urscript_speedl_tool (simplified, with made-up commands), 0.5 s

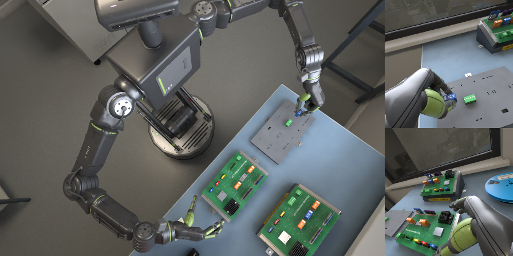R 11 738 -84, 55 53 65, 76 -1 -65, 96, tips 15 -12 123, 21 106 124, 4 106 125, -13 107 122, -28 104 102. L 391 781 285, -27 90 -35, -78 0 63, 0, tips 15 -37 124, 16 -58 126, 7 -44 70, -10 -40 62, -21 -39 56. Base. Camera 842, -6 96 28, 100 6 0

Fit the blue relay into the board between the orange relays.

right: speedl(in_tool([-0.001, 0.001, 0.000, 0.00, 0.00, 0.00]), a=5)
right: rq_move(0)
right: set_thumb([0.000, 0.000, 0.000])
right: set_index([0.000, 0.000, 0.000])
right: set_middle([0.000, 0.000, 0.000])
right: set_ring([0.000, 0.000, 0.000])
right: set_little([0.000, 0.000, 0.000])
left: speedl(in_tool([0.225, 0.015, 0.037, 0.00, 0.00, 0.00]), a=5)
left: rq_move(255)
left: set_thumb([0.000, 0.000, 0.000])
left: set_index([0.000, 0.000, 0.000])
left: set_middle([0.000, 0.000, -0.008])
left: set_ring([0.000, -0.001, -0.008])
left: set_little([-0.001, -0.001, -0.005])
set_base([0.000, 0.000, 0.000])
